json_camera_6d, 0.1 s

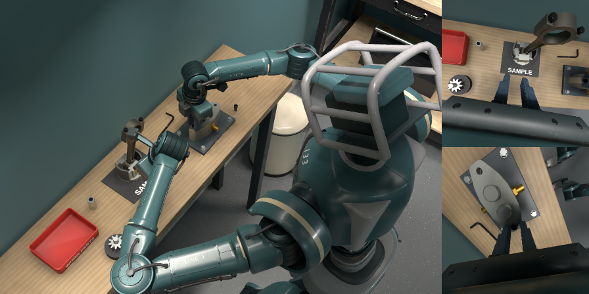R -79 -68 1573, -5 58 81, 62 66 -43, 20. L -193 54 1387, -39 25 88, 66 -60 46, 22. Base. Camera 1320, 4 -58 -81
{"right": {"position": [-0.079, -0.068, 1.573], "rotation": [0.785, -0.482, 0.390, 0.618, 0.657, -0.432], "gripper": 0.020}, "left": {"position": [-0.193, 0.054, 1.387], "rotation": [-0.644, -0.762, -0.066, 0.657, -0.595, 0.463], "gripper": 0.022}, "base": [0.000, 0.000, 0.000]}

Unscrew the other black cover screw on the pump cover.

{"right": {"position": [-0.079, -0.067, 1.576], "rotation": [0.809, -0.457, 0.371, 0.586, 0.674, -0.449], "gripper": 0.018}, "left": {"position": [-0.193, 0.054, 1.387], "rotation": [-0.644, -0.762, -0.066, 0.657, -0.595, 0.463], "gripper": 0.022}, "base": [0.000, 0.000, 0.000]}
